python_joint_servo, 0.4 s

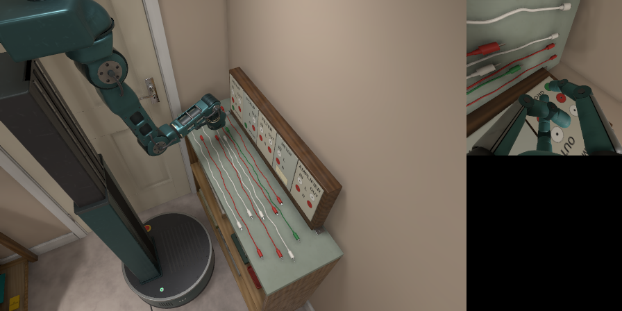R joints -18 4 98 8 -92 -37, 467 218 960, 45 67 -60, 34 49 80, 27, tips 0 30 107, 16 9 153, -16 9 153. Torso joints 836. Base. Camera 151 -727 1864, 23 59 -77, 92 -39 -2
arm.servo_j([-0.313, 0.074, 1.715, 0.144, -1.606, -0.646])
arm.gripper.move(0.027)
arm.move_thumb(0.000, 0.030, 0.107)
arm.move_index(0.016, 0.009, 0.153)
arm.move_middle(-0.016, 0.009, 0.153)
torso.move(0.836)
base.move(0.000, 0.000, 0.000)

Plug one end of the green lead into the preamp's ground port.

arm.servo_j([-0.208, 0.316, 1.232, 0.173, -1.489, -1.226])
